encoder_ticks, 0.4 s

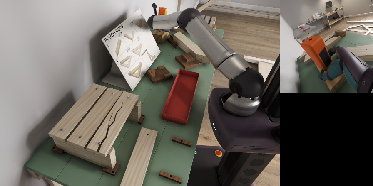R joints 55 70 -10 43 117 -48 -15, 338 -762 111, 24 -78 -57, -96 -29 0, 71, tips 16 4 125, 24 89 125, 6 89 126, -10 40 66, -21 39 59. Torso joints 603. Base. Camera 420 599 721, 3 -74 -67, -100 -5 0
2679,2847,1935,2543,3377,1507,1872,71,16,4,125,24,89,125,6,89,126,-10,40,66,-21,39,59,603,0,0,2048

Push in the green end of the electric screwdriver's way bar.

2686,2837,1930,2564,3370,1522,1881,68,15,6,124,24,89,125,6,89,126,-10,40,66,-21,39,59,603,0,0,2048
